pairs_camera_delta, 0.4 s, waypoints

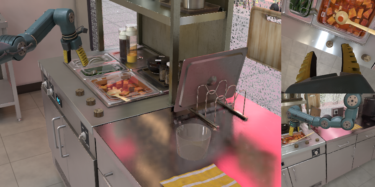R -293 -140 1712, 12 79 60, 89 18 -42, 74. Base. Camera 753, -1 -91 -42

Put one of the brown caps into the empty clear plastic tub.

position x=+1 y=+91 z=+42 grip=-1
